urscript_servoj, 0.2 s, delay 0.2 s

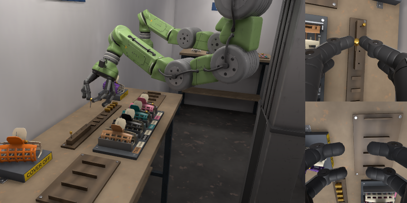R joints 29 11 69 30 125 142 -84, 523 -439 1032, 0 0 -100, -100 0 0, 26, tips 18 -21 131, 18 21 131, -18 20 130, -18 -20 130. L joints -26 -1 58 55 92 139 -33, 549 119 1013, 24 48 -84, 96 3 29, 4, tips 19 10 147, 18 -10 146, -18 -40 147, -18 41 147. Torso joints 788. Base. Camera 127 899 1333, 23 -91 -35, -96 -26 4
servoj([0.5014, 0.1850, 1.2124, 0.5198, 2.1836, 2.4709, -1.4648]) # right
rq_move(203) # right
set_thumb([0.018, -0.021, 0.131]) # right
set_index([0.018, 0.021, 0.131]) # right
set_middle([-0.018, 0.020, 0.130]) # right
set_ring([-0.018, -0.020, 0.130]) # right
servoj([-0.4552, -0.0259, 1.0195, 0.9619, 1.6135, 2.4182, -0.5800]) # left
rq_move(247) # left
set_thumb([0.019, 0.010, 0.147]) # left
set_index([0.018, -0.010, 0.146]) # left
set_middle([-0.018, -0.040, 0.147]) # left
set_ring([-0.018, 0.041, 0.147]) # left
set_torso([0.788])
set_base([0.000, 0.000, 0.0000])

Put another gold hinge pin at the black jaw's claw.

servoj([0.5013, 0.1855, 1.2109, 0.5207, 2.1844, 2.4694, -1.4637]) # right
set_middle([-0.018, 0.021, 0.130]) # right
servoj([-0.4866, -0.2996, 1.0579, 1.3604, 1.6780, 2.5451, -0.2331]) # left
rq_move(255) # left
set_thumb([0.018, 0.005, 0.145]) # left
set_index([0.018, -0.002, 0.143]) # left
set_middle([-0.018, -0.041, 0.147]) # left
